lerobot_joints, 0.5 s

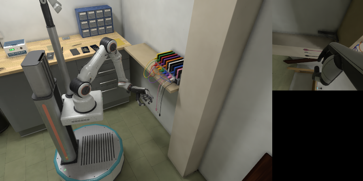R joints -38 46 122 -122 89 81, 552 40 689, 15 -87 -47, 97 5 23, 10, tips 24 44 155, 25 89 157, 9 62 106, -14 58 94, -31 56 84. Torso joints 392. Base. Camera 271 -1059 1728, 13 78 -61, 98 -18 -1
{"j1.pos": -37.6, "j2.pos": 46.5, "j3.pos": 122.2, "j4.pos": -122.3, "j5.pos": 88.8, "j6.pos": 80.8, "grip.pos": 7, "thumb_x.pos": 23.8, "thumb_y.pos": 44.0, "thumb_z.pos": 154.6, "index_x.pos": 24.6, "index_y.pos": 89.1, "index_z.pos": 156.9, "middle_x.pos": 8.7, "middle_y.pos": 61.6, "middle_z.pos": 105.6, "ring_x.pos": -14.1, "ring_y.pos": 57.5, "ring_z.pos": 94.2, "little_x.pos": -30.6, "little_y.pos": 55.9, "little_z.pos": 84.4, "t1.pos": 391.6, "forward.pos": 0.0, "left.pos": 0.0, "turn_left.pos": 0.0}

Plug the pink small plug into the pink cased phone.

{"j1.pos": -35.5, "j2.pos": 61.4, "j3.pos": 109.9, "j4.pos": -135.0, "j5.pos": 88.9, "j6.pos": 66.8, "grip.pos": 7, "thumb_x.pos": 23.9, "thumb_y.pos": 43.9, "thumb_z.pos": 154.7, "index_x.pos": 24.2, "index_y.pos": 89.1, "index_z.pos": 156.8, "middle_x.pos": 8.5, "middle_y.pos": 61.6, "middle_z.pos": 105.7, "ring_x.pos": -14.1, "ring_y.pos": 57.5, "ring_z.pos": 94.2, "little_x.pos": -30.4, "little_y.pos": 55.9, "little_z.pos": 84.2, "t1.pos": 391.7, "forward.pos": 0.0, "left.pos": 0.0, "turn_left.pos": 0.0}
